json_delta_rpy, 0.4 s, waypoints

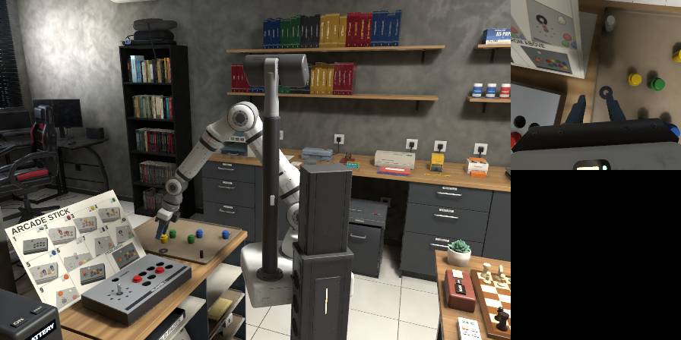R 257 520 895, 12 33 -94, 93 -36 0, 38. Base. Camera -1149 393 1533, 95 -17 -27, -18 -98 0

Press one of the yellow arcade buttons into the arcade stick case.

{"arm": {"position": {"x": 95.4, "y": 1.7, "z": -14.8}, "rotation": {"roll": 0.0, "pitch": -0.3, "yaw": -8.7}}, "base": {"forward": 0.2, "left": 0.0, "turn_left": 0.0}}
